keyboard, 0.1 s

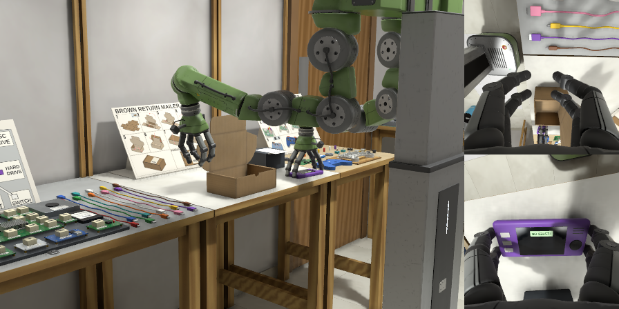R 291 488 2249, 0 100 0, -76 0 -65, 126, tips 18 -78 143, 18 79 143, -18 79 143, -18 -79 143. L -103 344 1785, 14 98 15, -74 0 67, 34, tips 18 25 146, 18 -25 147, -18 -25 147, -18 25 146. Base. Camera 500, 0 18 98, 100 0 0

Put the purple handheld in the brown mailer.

R> r7 thumb 0 1 0 L> x1
